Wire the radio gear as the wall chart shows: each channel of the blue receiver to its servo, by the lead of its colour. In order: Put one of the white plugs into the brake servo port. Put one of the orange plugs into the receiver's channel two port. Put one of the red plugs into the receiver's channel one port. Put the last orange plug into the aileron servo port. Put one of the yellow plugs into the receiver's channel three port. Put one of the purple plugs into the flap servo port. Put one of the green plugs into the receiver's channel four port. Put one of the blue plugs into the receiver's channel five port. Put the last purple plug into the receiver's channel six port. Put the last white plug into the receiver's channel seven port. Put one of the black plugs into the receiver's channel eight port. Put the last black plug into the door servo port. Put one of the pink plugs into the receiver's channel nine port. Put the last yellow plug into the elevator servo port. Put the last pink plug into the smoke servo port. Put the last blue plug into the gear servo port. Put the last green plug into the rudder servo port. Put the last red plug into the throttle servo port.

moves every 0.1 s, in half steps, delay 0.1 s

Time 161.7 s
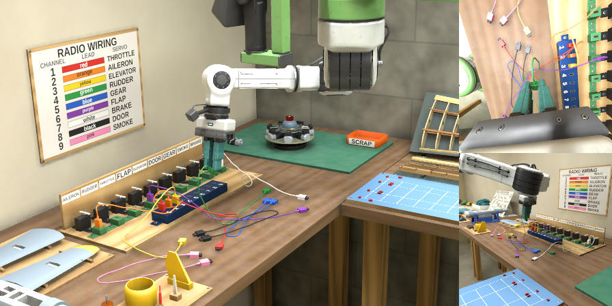C517 R482648689486596477416501555017e569597723

R422534570446504538500
R430542570450504535500
R442550559455502532500
R457550543465502527500
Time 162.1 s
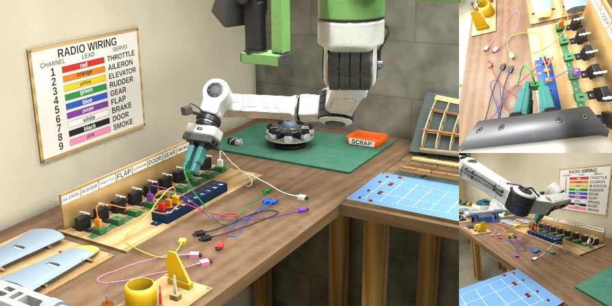C517 R466655703463574444417501556017e569615715

R472546529475502520500
R485534516486502512500
R494526506492502506500
hold
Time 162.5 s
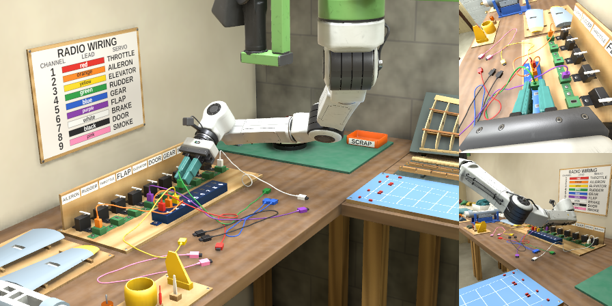C517 R461663708454558433417500557017e561624709

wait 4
R500500500
hold
hold
R504510499505500506500
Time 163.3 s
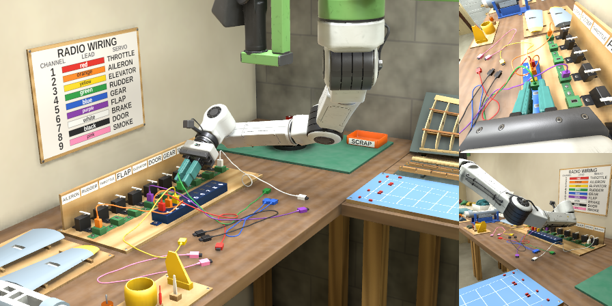C517 R461664708453557432418500557017e561625709

R506522495509500511500
R506524495509500513500
R503522497507500511500
R503516497505500506500
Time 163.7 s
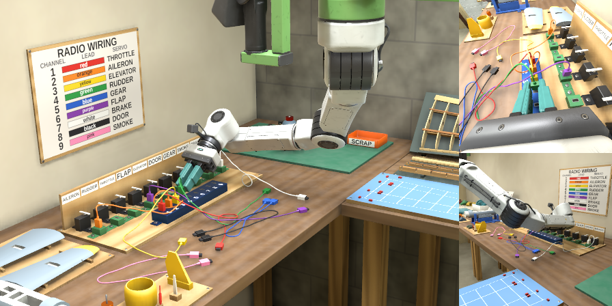C517 R462668708449557436418491557017e564629706

R504508495
R505506497499500497500
R505506497496500492500
R500506500491498487500
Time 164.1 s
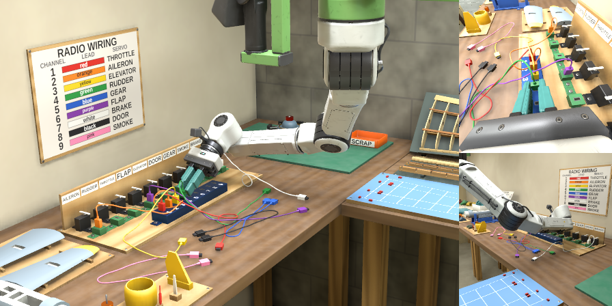C517 R462670707448557436418489557017e565630705

R497508501490498484500
R497512501493500487500
R498514499
R500516500
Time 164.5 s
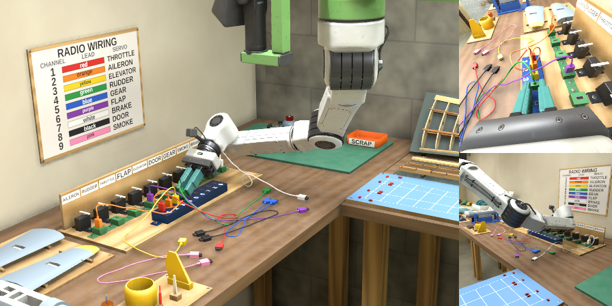C517 R462670708453556432418499557017e561628707

R501518498
R501518498
hold
hold
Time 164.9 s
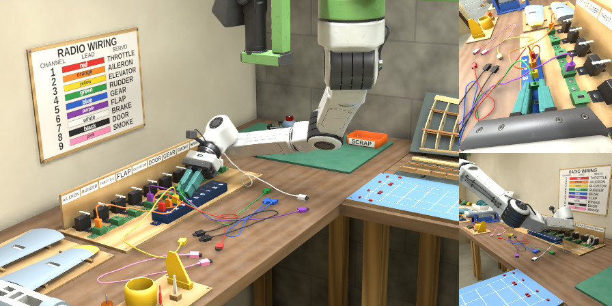C517 R462672708453556432418500557017e560628706

R501504498
R501498498
R501496498
hold
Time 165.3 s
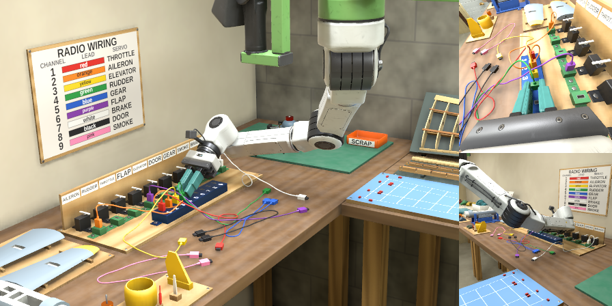C517 R462672708453558433418500557017e561628707

hold
R500500500500500500500
hold
hold
hold
R500500500500500500511
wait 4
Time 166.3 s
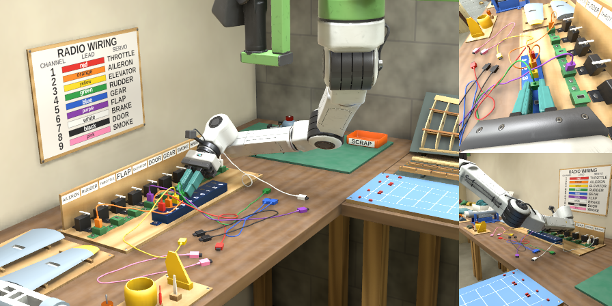C517 R462672708453558433418500557017e561628707

hold
hold
hold
R508488509
R515476519
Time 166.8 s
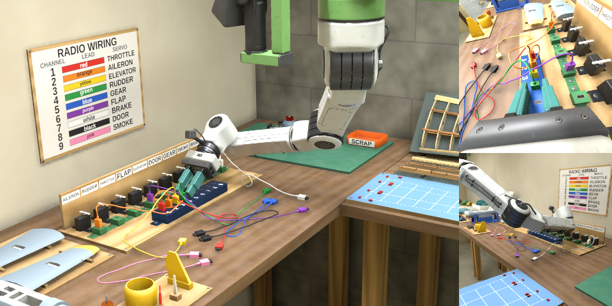C517 R462672708453558433418500557028e561628707

R527460534501500498500
R540448540505498497500
R557442539513498491500
R569442528524496484500
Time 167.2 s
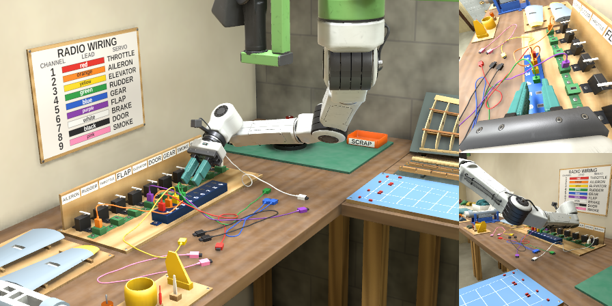C517 R467664714454559434418500557028e565624710

R579454510537496476500
R583470494545496468500
R584488486550494465500
R585500482555492465500
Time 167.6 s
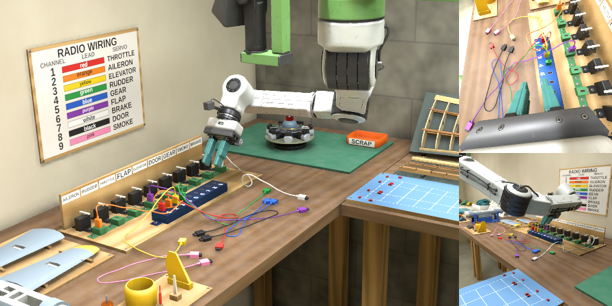C517 R484654717467581451416500555028e580611716

R586506480557494463500
R584512480557494463500e522432517
R581524481557494465500e506446514
R579534482554494467500e491460514
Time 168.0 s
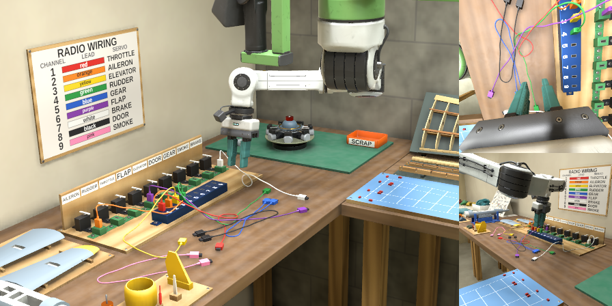C517 R502655713493599489414500551028e589596719

R570538484546494472500
R557540486536496480500
R541536490523498486500
R525528493513498491500
